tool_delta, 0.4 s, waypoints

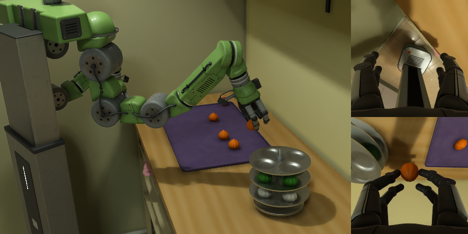R 228 607 1397, 36 93 10, -25 -1 97, 36, tips 18 -25 146, 18 27 146, -18 22 145, -18 -21 146. L -303 762 1957, 0 100 0, 83 0 -56, 126, tips 18 74 147, 18 -74 147, -18 -74 147, -18 74 147. Base. Camera 1663, -2 38 92, 100 6 0

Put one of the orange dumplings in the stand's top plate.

R512399470501500500485t500503500i499495499m500500500r500500500 B500500500
